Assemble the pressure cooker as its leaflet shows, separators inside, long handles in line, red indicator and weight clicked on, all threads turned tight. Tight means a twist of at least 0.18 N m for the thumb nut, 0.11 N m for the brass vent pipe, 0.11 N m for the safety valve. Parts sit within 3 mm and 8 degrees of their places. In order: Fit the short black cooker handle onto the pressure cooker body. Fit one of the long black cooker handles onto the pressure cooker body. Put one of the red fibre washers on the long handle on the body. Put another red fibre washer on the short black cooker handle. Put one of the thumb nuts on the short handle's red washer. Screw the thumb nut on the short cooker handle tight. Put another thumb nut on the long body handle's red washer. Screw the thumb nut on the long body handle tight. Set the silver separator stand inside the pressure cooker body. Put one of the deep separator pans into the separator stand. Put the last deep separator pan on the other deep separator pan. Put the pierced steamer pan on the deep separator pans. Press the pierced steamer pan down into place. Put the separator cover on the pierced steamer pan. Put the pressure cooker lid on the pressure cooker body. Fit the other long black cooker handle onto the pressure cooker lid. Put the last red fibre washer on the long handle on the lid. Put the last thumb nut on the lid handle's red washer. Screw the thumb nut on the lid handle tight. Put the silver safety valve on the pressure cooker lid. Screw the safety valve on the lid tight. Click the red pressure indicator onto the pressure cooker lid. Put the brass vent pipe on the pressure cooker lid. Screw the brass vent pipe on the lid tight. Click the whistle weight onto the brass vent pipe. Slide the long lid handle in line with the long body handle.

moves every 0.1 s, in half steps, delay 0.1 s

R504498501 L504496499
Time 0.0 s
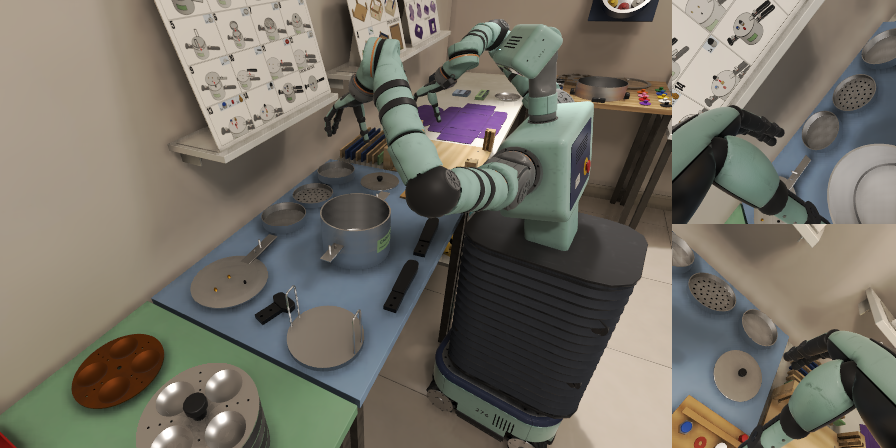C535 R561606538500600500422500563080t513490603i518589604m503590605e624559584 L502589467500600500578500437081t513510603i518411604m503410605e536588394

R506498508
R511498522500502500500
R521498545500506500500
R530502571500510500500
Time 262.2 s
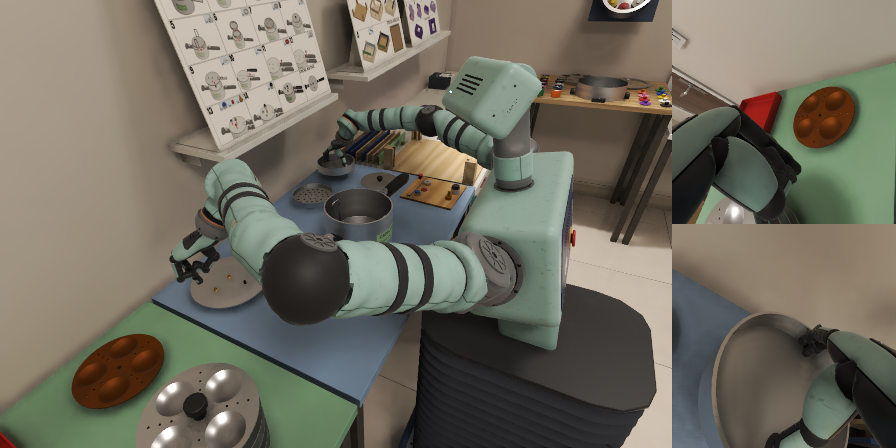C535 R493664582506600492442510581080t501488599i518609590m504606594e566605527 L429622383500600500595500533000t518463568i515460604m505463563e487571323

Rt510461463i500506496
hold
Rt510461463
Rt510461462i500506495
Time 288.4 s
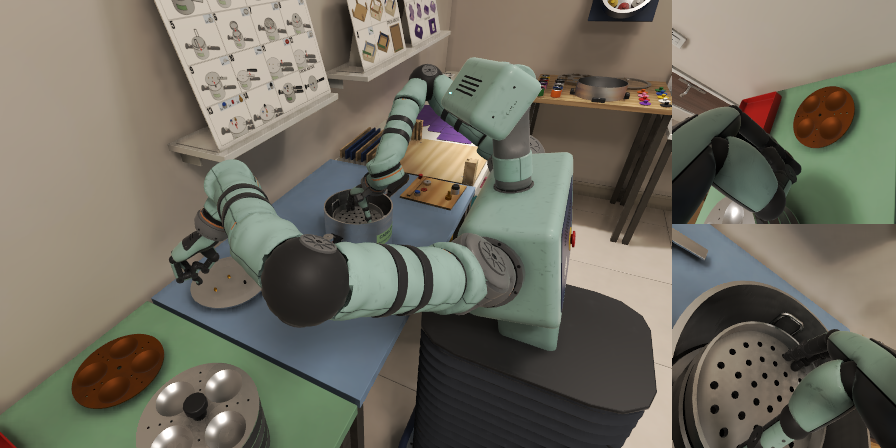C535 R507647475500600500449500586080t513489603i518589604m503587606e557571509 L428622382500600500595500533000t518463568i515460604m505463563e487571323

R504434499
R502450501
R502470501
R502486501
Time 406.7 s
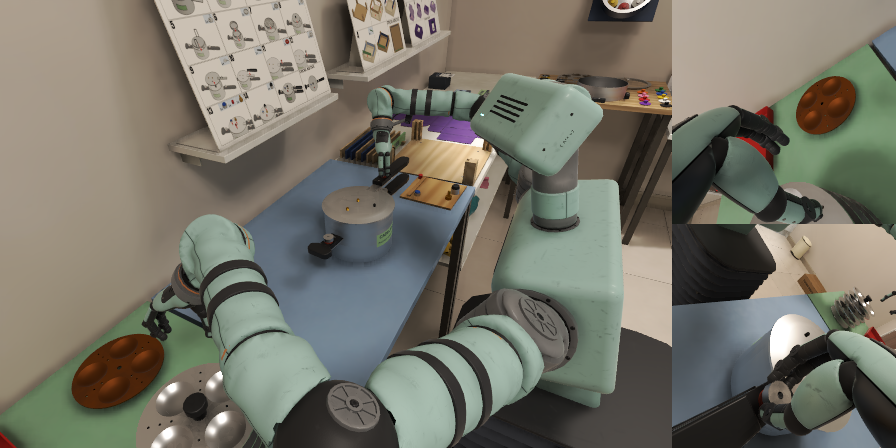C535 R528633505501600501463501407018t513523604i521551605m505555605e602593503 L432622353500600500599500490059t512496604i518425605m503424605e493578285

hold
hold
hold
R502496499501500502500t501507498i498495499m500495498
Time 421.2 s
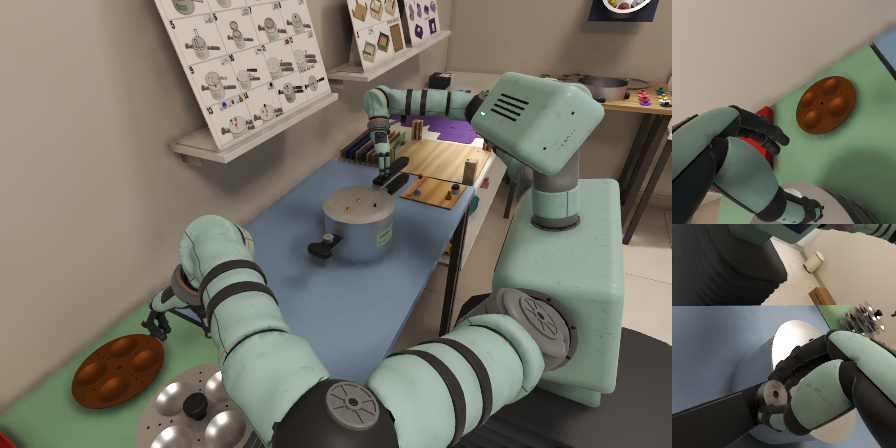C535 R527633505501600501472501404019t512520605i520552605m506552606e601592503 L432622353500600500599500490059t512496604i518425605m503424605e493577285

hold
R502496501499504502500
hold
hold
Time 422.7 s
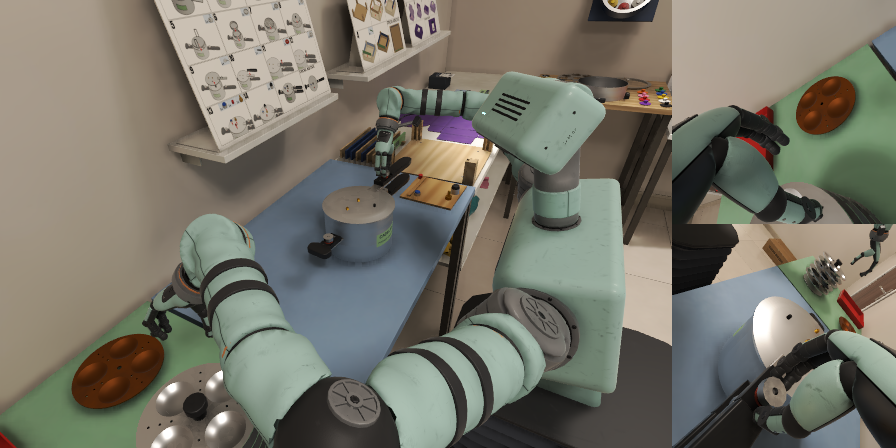C535 R528633505500600500455500411027t514518604i520559606m506557605e605593504 L432622353500600500599500490059t512496604i518425605m503424605e493577285

R502490499502454501500t499496500i500505500m500507500
R502484499502414501500
R501480498500396500500t499497500
R501480496500392500500
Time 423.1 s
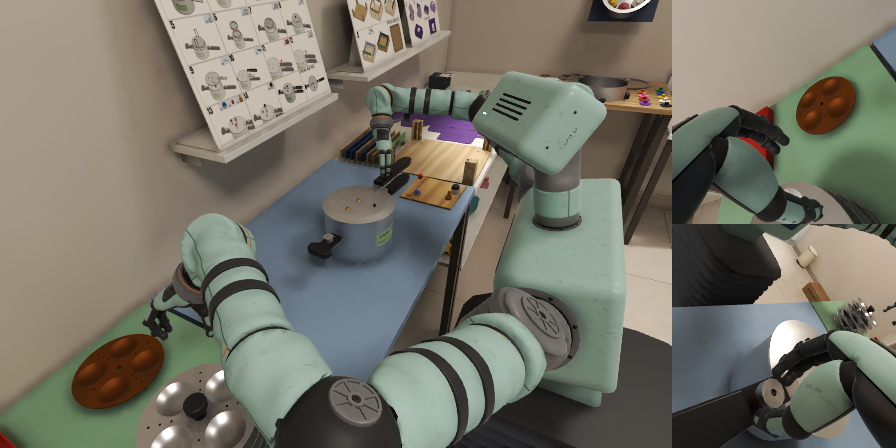C535 R528631505499600500508500400036t513515604i520563606m506564606e591590502 L432622353500600500599500490059t512496604i518425605m503424605e493577285

R502486494502392501500
R501492496502394501500
R503494497502394499500
R502494499502392499500
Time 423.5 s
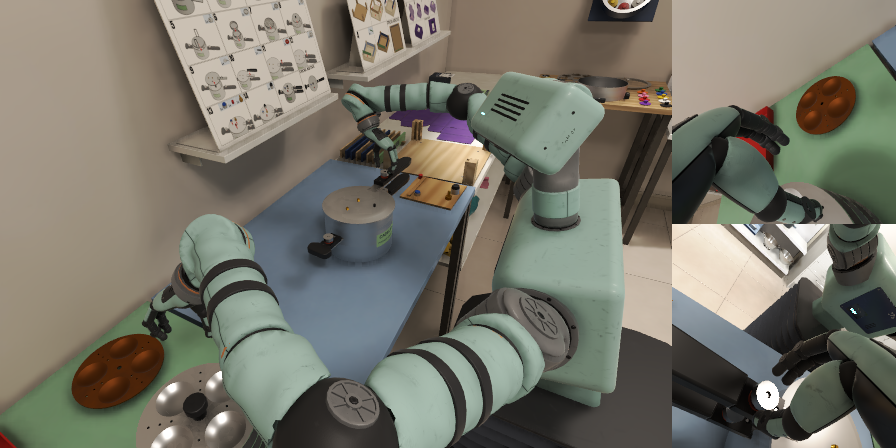C535 R528630505499600499578500438037t513515604i520564606m506564606e576579493 L432622353500600500599500490059t512496604i518425605m503424605e493577285

R502496501502390501500
R502496501502392501500
R504496499502392499500
R504498499502392499500
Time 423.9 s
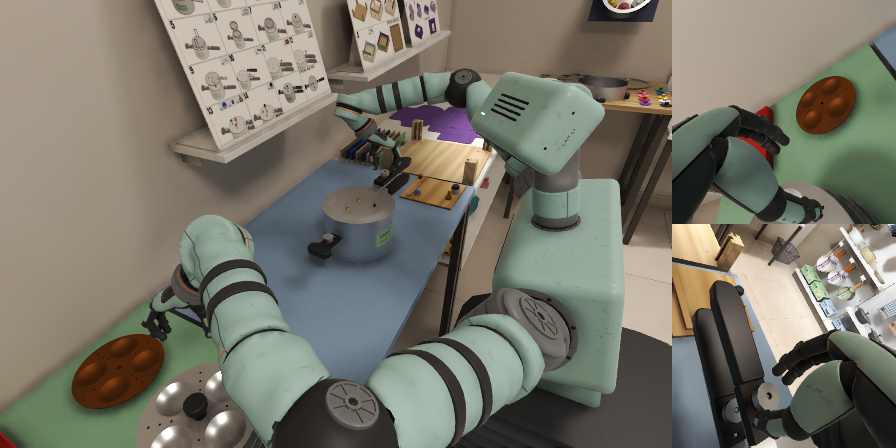C535 R528629505500600500596500527037t513515604i520564606m506564606e576570488 L432622353500600500599500490059t512496604i518425605m503424605e493577285

R502498501502394501500
R502496501499394502500
R502496501500394500500
R502498501500394500500
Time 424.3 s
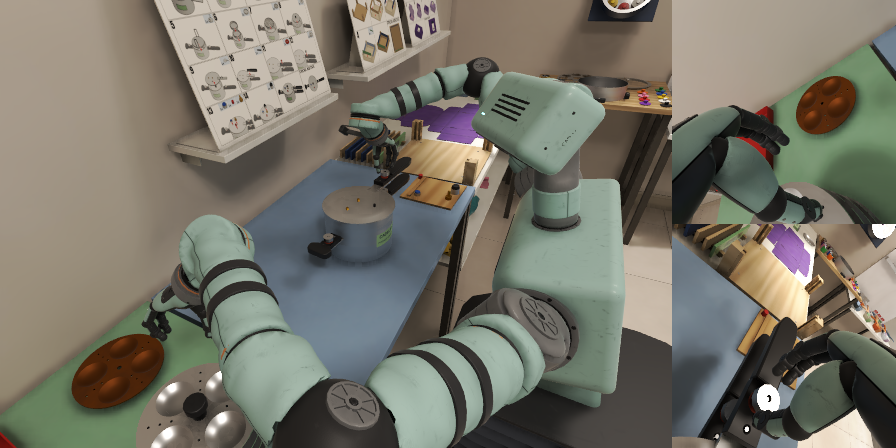C535 R528629505500600500554500584037t513515604i520564606m506564606e587566490 L432622353500600500599500490059t512496604i518425605m503424605e493577285

R502498499499396502500
R502498499499396502500
R504504501499394502500
R504510501498394501500
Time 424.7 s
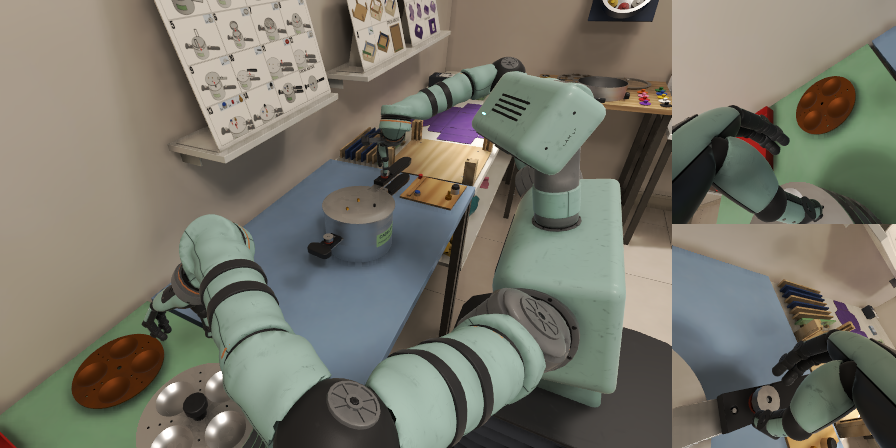C535 R528630505500600501475500597037t513515604i520564606m506564606e606570495 L432622353500600500599500490059t512496604i518425605m503424605e493577285

R504514501498396501500
R504514501499402502500t500503500i500496500m500497500
R504506501499440502500t500506500i500494500m500494500
hold
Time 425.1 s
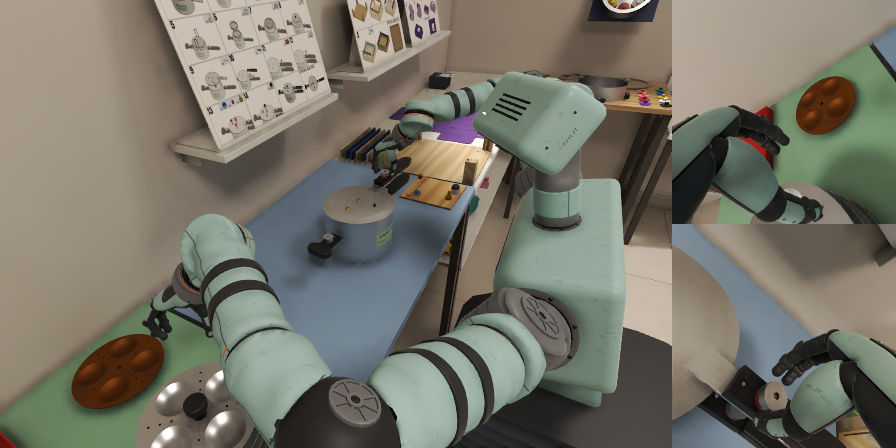C535 R528633505500600501420500560029t513518604i520560606m506561606e621579498 L432621353500600500599500490059t512496604i518425605m503424605e493577285

R500498500498498501500i500494500m500494500
Rt500501500i500494500m500494500
Rt500499500i500494500m500494500
Ri500493500m500494500
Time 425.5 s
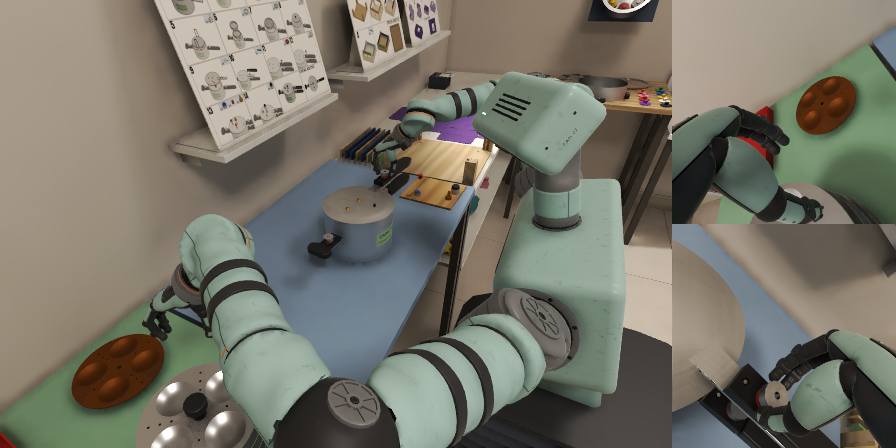C535 R528633504500600500420500560023t513519605i520554606m506555606e621579498 L432622353500600500599500490059t512496604i518425605m503424605e493577285

Ri500493500m500494500
Rt500503500i499498499m500498499
Rt500509498i499497498m499498498
Rt501514497i498496498m499497497
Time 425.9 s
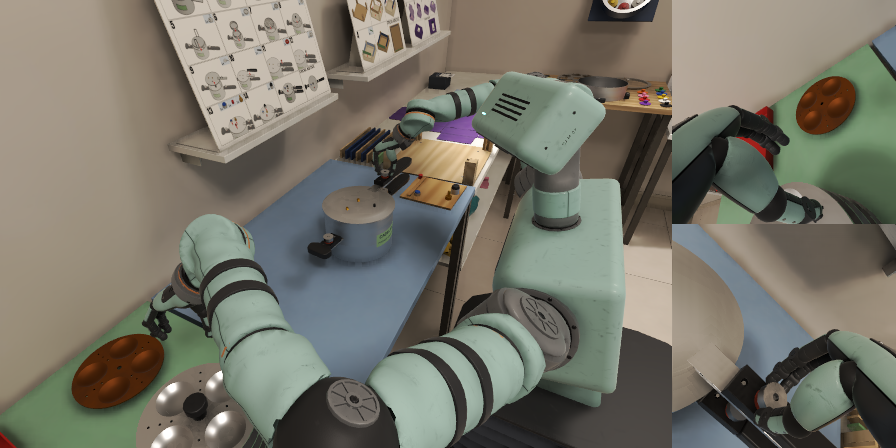C535 R528633505500600500420500560021t513518605i520551606m506552606e621579498 L432622353500600500599500490059t512496604i518425605m503424605e493577285

Rt501515497i499495498m499495498
R502496501500508500500t500511498
R502498501500546500500t500509499m500496499
R502498501500586500500
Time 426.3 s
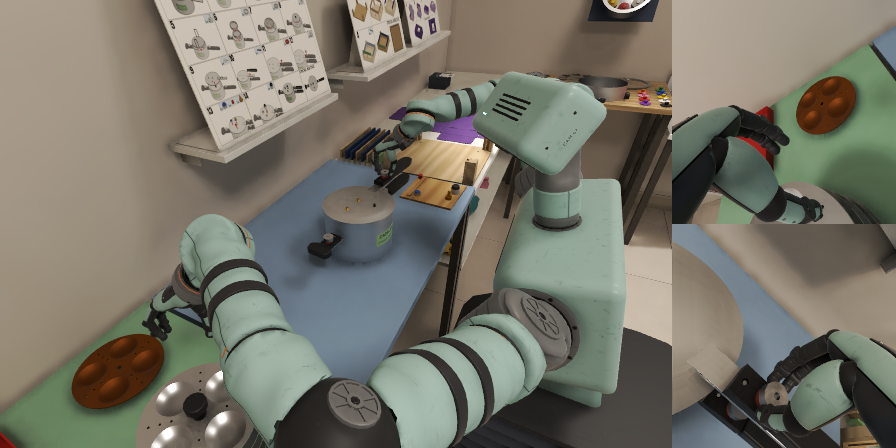C535 R528633505500600500430500571019t513520604i520551605m505552605e618578498 L432621353500600500599500490059t512496604i518425605m503424605e493577285

R502498501500604500500t500509498e413460491
R502498501501608498500t501511497m500495498
R502496501501608498500t502512497i499495499m500494498
R502496499502608499500t502513497
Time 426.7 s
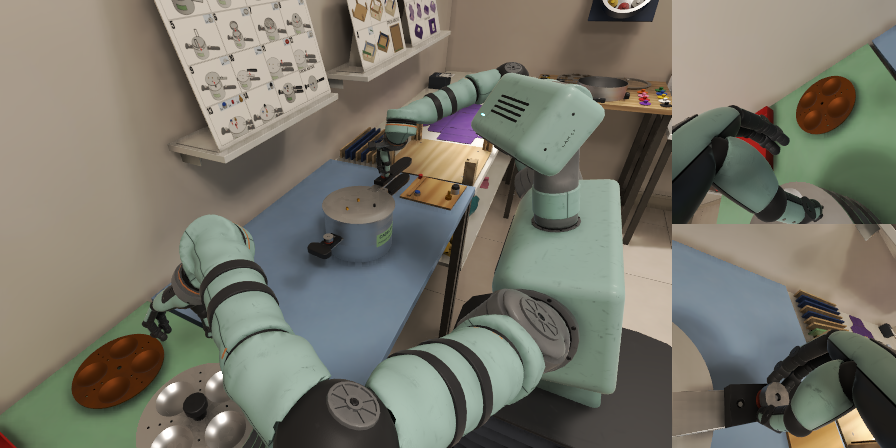C535 R528633505499600499503501600019t511520604i520550605m505553605e600570495 L432622353500600500599500490059t512496604i518425605m503424605e493577285

R502496499502608499500
R502498499501608498500i499495498
R503498497500608500500t503512497
R503496497500608500500
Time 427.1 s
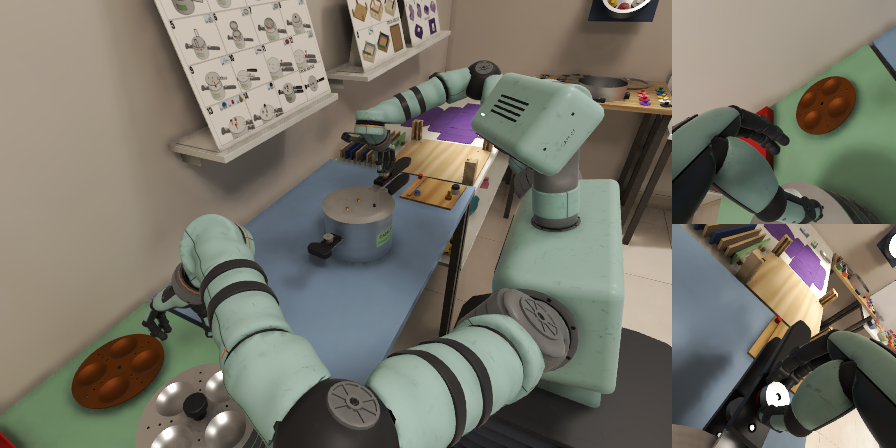C535 R528633505499600500576500565018t511521604i520550605m506553606e582569490 L432622353500600500599500490059t512496604i518425605m503424605e493577285

R502498499498608499500
R502498499498606499500
R502496499500606500500
R502496499500606500500
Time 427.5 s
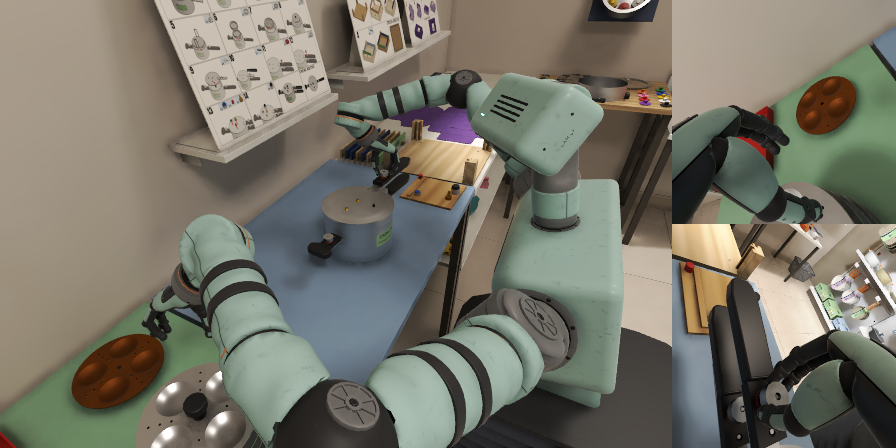C535 R528633505500600500599500488018t512521604i520551605m506553606e574574490 L432622353500600500599500490059t512496604i518425605m503424605e493578285

R502498499500606500500
R502496499500606500500
R502496499498606499500
R504498499498606501500
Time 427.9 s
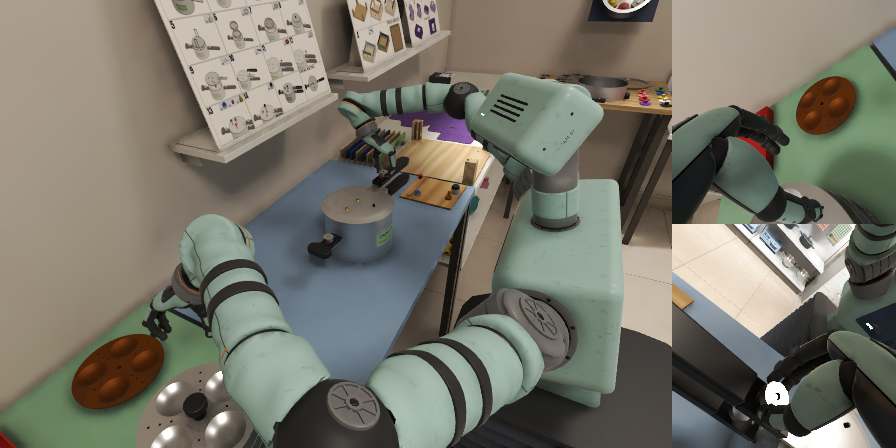C535 R528633505500600500559500419018t513521604i521551605m506553606e579584496 L432622353500600500599500490059t512496604i518425605m503424605e493578285

R504498499499606502500
R504496499500608500500m499492496
R504496499500608500500
R504496499499600502500
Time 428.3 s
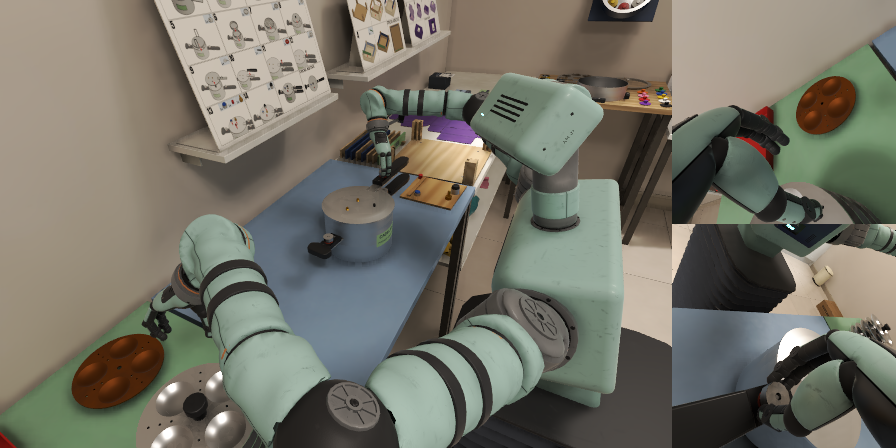C535 R528633505501600500472501404018t512521604i520551605m505553605e597592503 L432622353500600500599500490059t512496604i518425605m503424605e493578285

R502496499499562504500
R502496499499522504500
hold
hold
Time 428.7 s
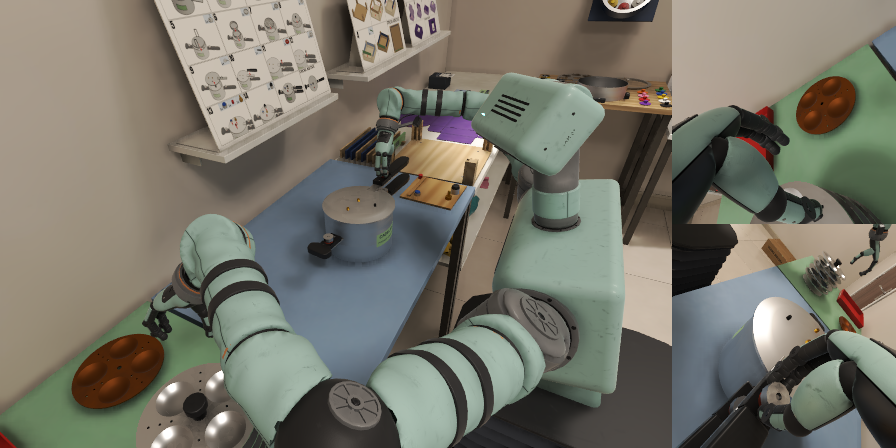C535 R528633504500600499454499411018t513521604i520551605m505553605e605593504 L432622353500600500599500490059t512496604i518425605m503424605e493577285

Rt502508498i499495499m500494498
Rt500503500i500498500m500498500
Rt500499500i500501500m500501500
Rt500499500m500501500
Rt500498499i500502499m500502499
Rt500498500i500502500m500502500
R502496499t500497500i500503500m500503500
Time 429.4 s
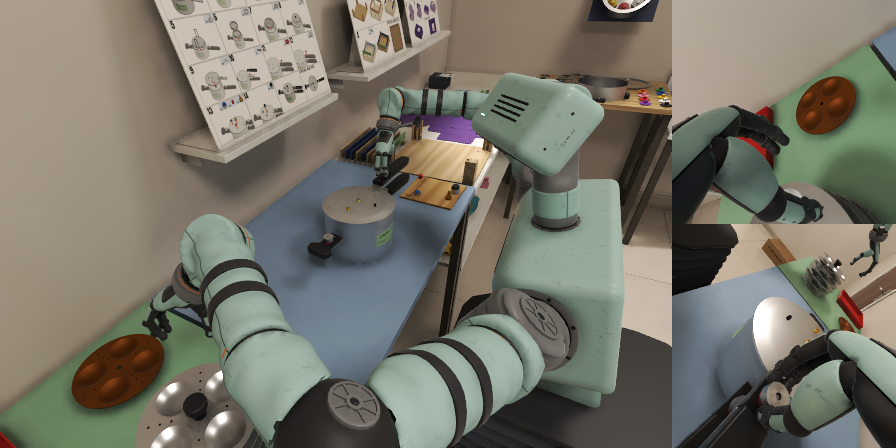C535 R528633505500600499455499411022t512519604i521553605m505556606e605592504 L432622353500600500599500490059t512496604i518425605m503424605e493577285

Rt500499500m500502500
R502496499500492500500i500506500m500504500
R502490501502454501500t500497500i500509500m500506500
R500484500502414501500i499508500
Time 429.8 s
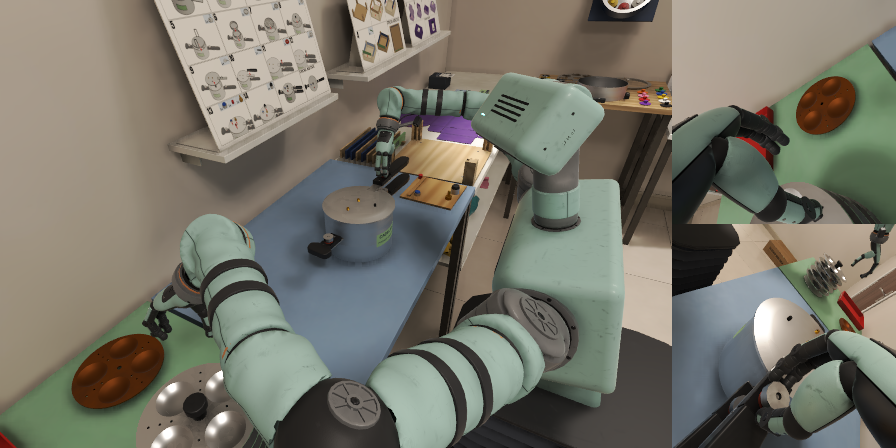C535 R529633505500600500462500408027t512518604i521557605m505559606e601592503 L432621353500600500599500490059t512496604i518425605m503424605e493577285

R498482499500396500500
R496480499500392500500
R499484498502392501500i500501500
R499490496502392501500e419440449
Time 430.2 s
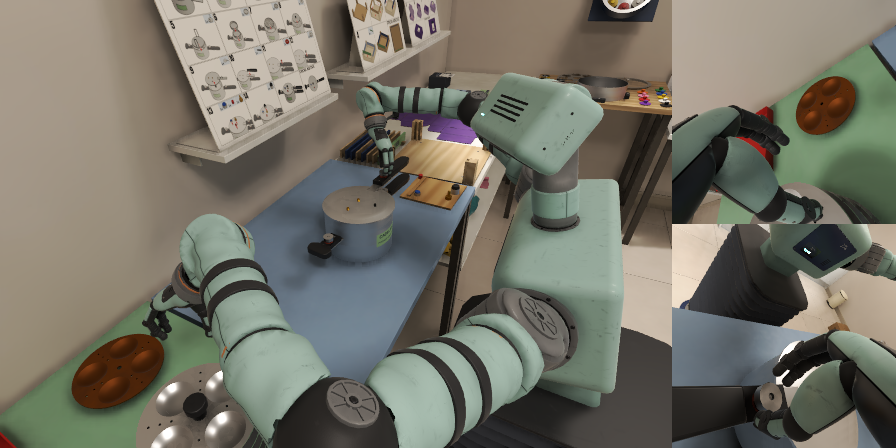C535 R528630505499600499547500412036t512515604i520564605m505564606e582585498 L432622353500600500599500490059t512496604i518425605m503424605e493577285

R501494498502394499500e429436443
R502496501504392499500
R504496499502392501500
R504496499502392501500
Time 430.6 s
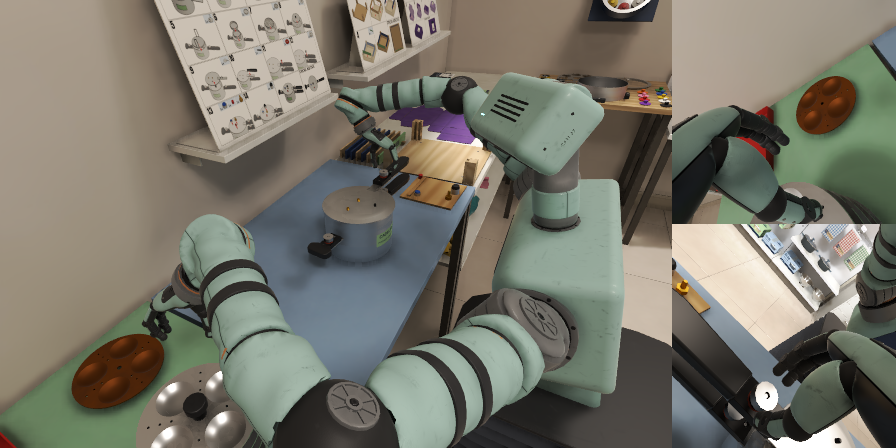C535 R527629505499600500594501465036t512515604i520564605m505564606e573573488 L432622353500600500599500490059t512496604i518425605m503424605e493577285

R504498501502392499500
R504498501502392499500e527480501
R502496501502394501500
R502496501499396502500
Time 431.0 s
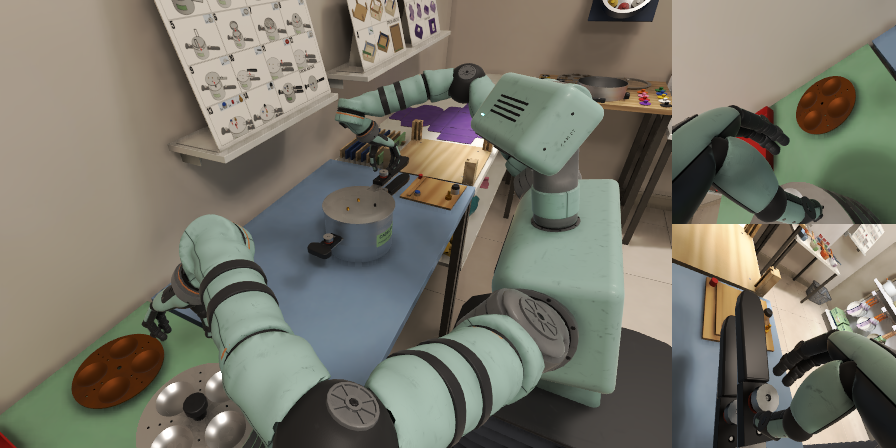C535 R527629506500600500589500546036t512515604i520564605m505564606e580567488 L432622353500600500599500490059t512496604i518425605m503424605e493577285

R502498499500394500500
R502498499500394500500
R502496501499394502500
R504498501499394502500
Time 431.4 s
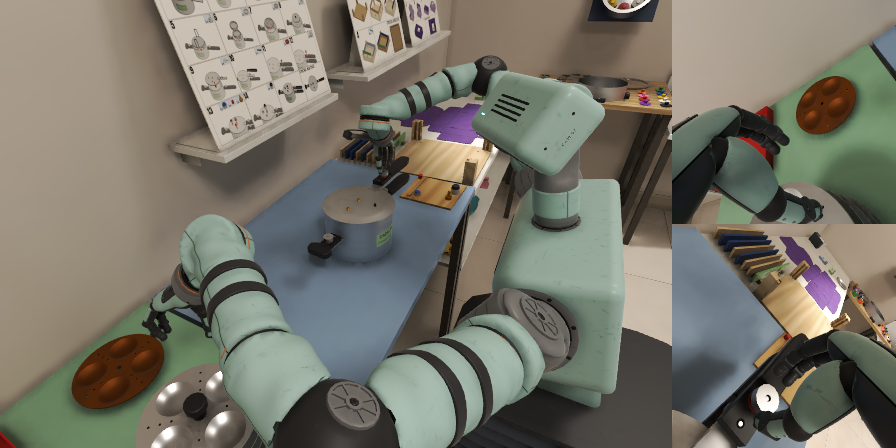C535 R527629505500600500516500599036t512515604i520564605m505564606e596567492 L432622353500600500599500490059t512496604i518425605m503424605e493577285

R504506501499396502500
R504512501498396501500
R504514501498394499500
R502512501499402502500t501503501i500497500m501496500
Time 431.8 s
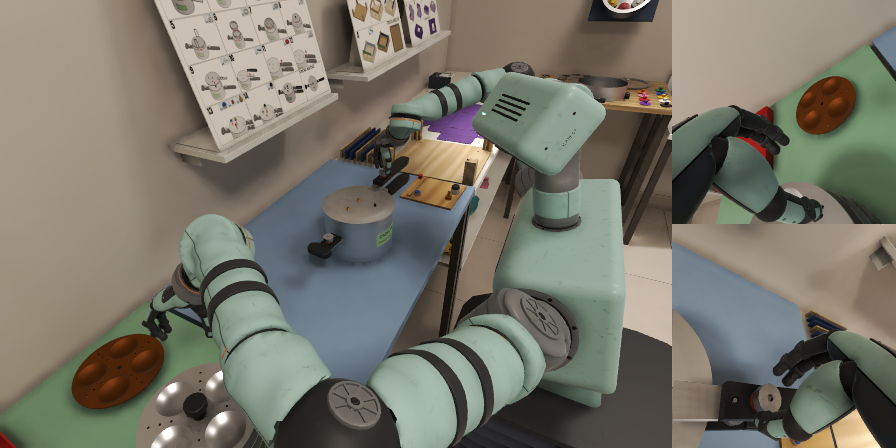C535 R527631505501600500447500585036t512515604i520564605m505564606e615576497 L432622353500600500599500490059t512496604i518425605m503424605e493577285

R502506501499440504500t501505501i500495500m501494500
Ri500495500
Rt500505500i500495500m500494500
Rt500506500i500495500m500494500
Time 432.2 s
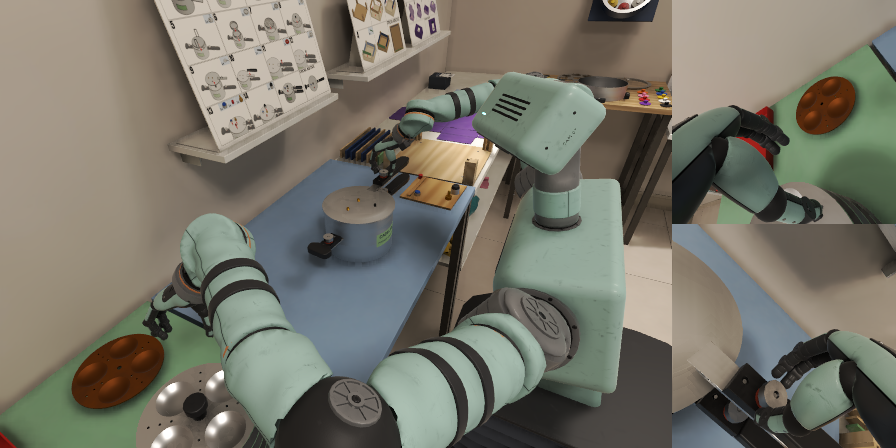C535 R527633505500600501420499560027t513519605i520560605m506558606e620579498 L432621353500600500599500490059t512496604i518425605m503424605e493577285

Rt500506500i500495500m500494500
Rt500501500i500495500m500494500
R502498501500500500500t500500499i500495500m500499499
Rt500503499i500498500m499497499
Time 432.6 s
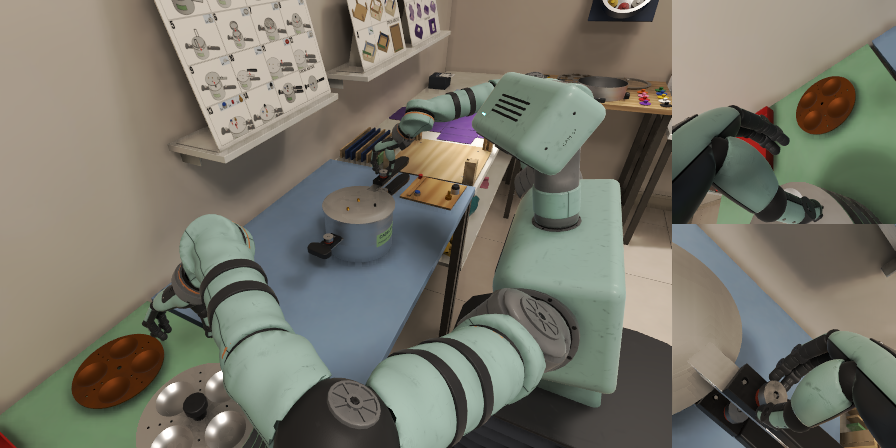C535 R527633505499600500420499560022t513520605i520554606m506554607e620579498 L432622353500600500599500490059t512496604i518425605m503424605e493577285

Rt500510498m499495498
Rt501515497i499497499m499493498
Rm500494498
R502498501500508500500
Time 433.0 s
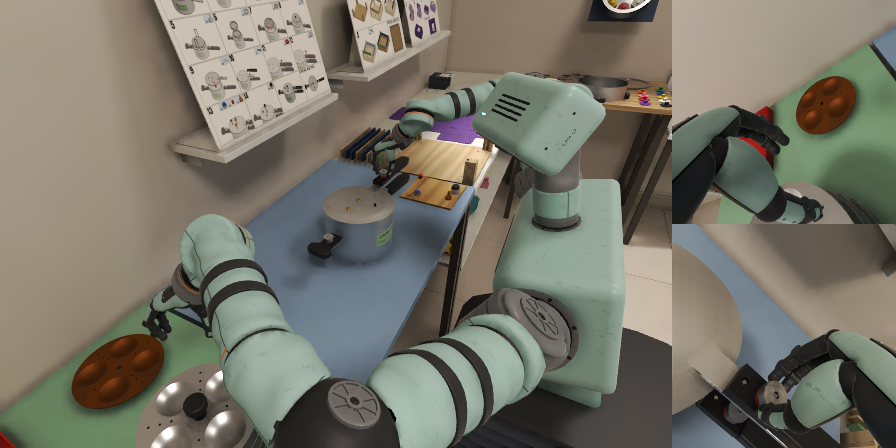C535 R527633505500600500421499561020t513521605i520553606m505554606e620579498 L432622353500600500599500490059t512496604i518425605m503424605e493577285

R502498501498546499500m500493497
R502498501498586499500t500513497i499496498e435466495
R502498501501604498500
R502498501502608499500t500514496i499495498m500492497
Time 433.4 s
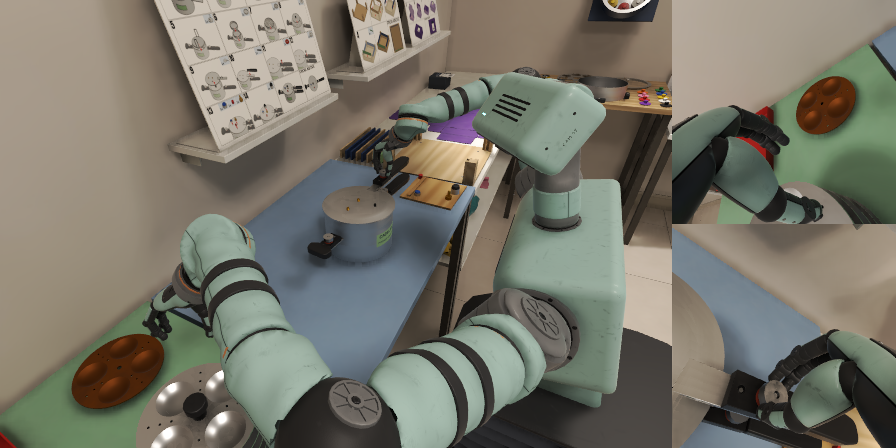C535 R527633505500600499463501593019t513522605i520553605m506554606e609573497 L432622353500600500599500490059t512496604i518425605m503424605e493577285

R502498499502608499500t500516496
R502498499501608498500
R502498499500608500500t501515496
R502496499502608499500
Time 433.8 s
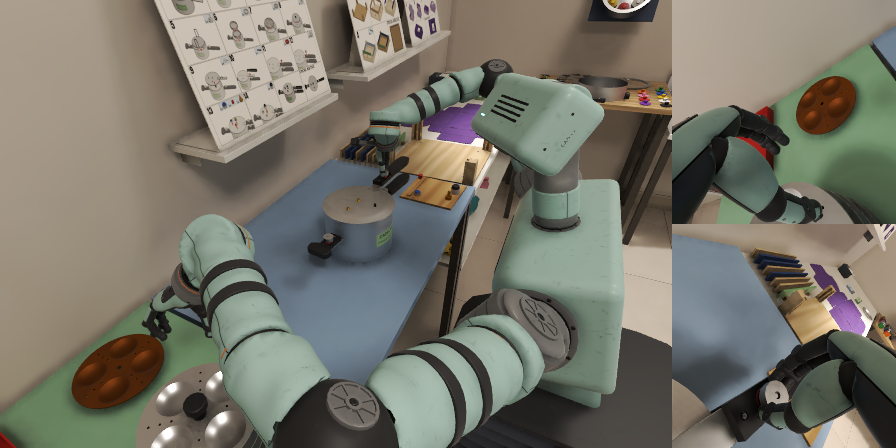C535 R527633506499600499543501590019t512522605i520553605m506554606e589568492 L432622353500600500599500490059t512496604i518425605m503424605e493577285

R502496499501608498500
R502498499500608500500
R502498499500608500500
R502496499500606500500
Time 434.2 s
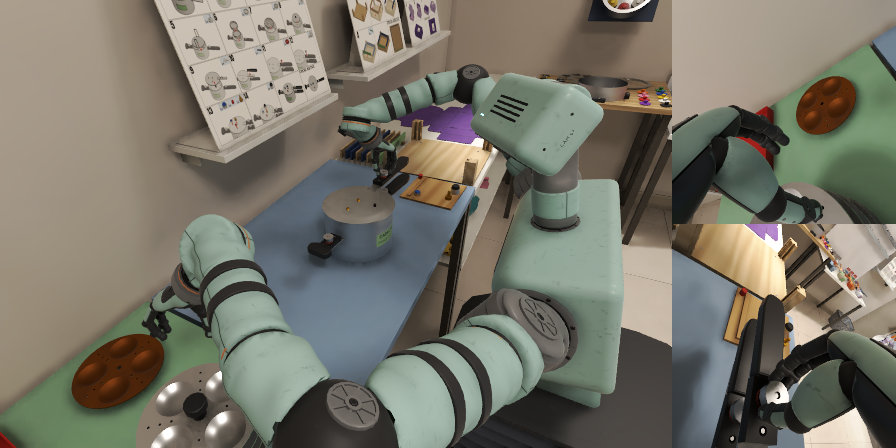C535 R528633506499600500596500529019t512522605i520553605m506555606e576571489 L432622353500600500599500490059t512496604i518425605m503424605e493578285

R502496499500606500500
R502498499500606500500t503515496m499490496
R502498499498606499500
R502496499498606499500
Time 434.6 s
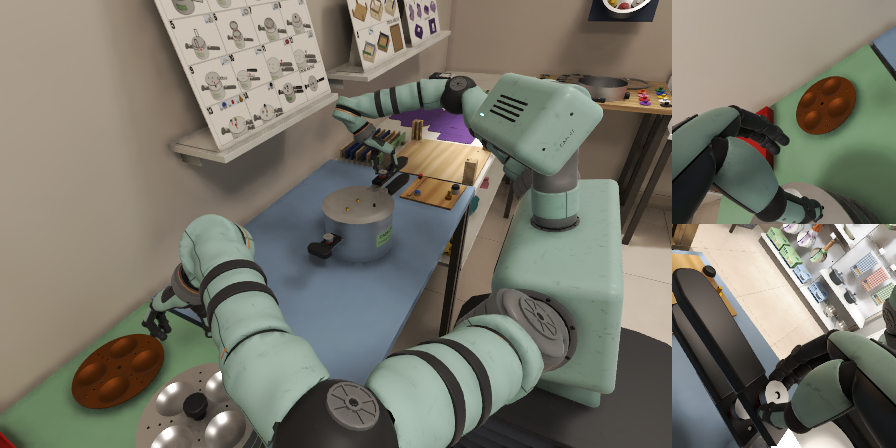C535 R527633505500600500586500449019t513522605i520553605m506555606e573578491 L432622353500600500599500490059t512496604i518425605m503424605e493578285

R504498499500606500500
R506498500500606500500
R506498500499606502500
R504498499499606502500
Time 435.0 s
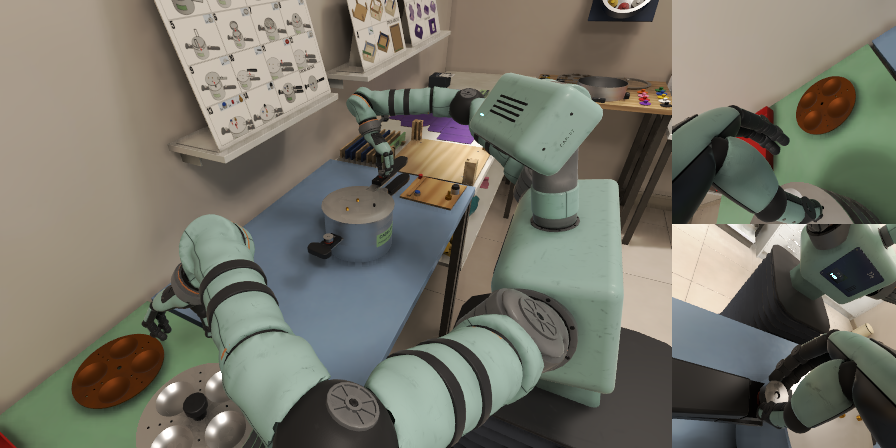C535 R527633505500600501522500402019t513522605i520553605m506554606e586589500 L432622353500600500599500490059t512496604i518425605m503424605e493578285

R504496499499608502500
R504496499499600502500
R502496499499562502500
R502496499499522504500
